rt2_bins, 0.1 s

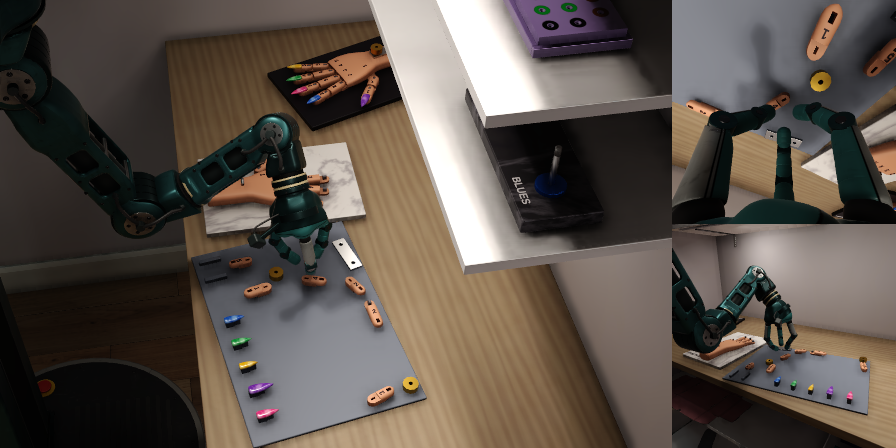R 490 -47 63, 12 -3 -99, -9 100 -4, 25, tips 0 -21 152, 18 11 153, -18 10 152. Base. Camera 336 -1238 1389, 12 69 -72, 99 -16 0

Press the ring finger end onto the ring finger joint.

0 128 127 125 127 129 130 212 128 128 128 128 128 128 128 128 128 128 128 128
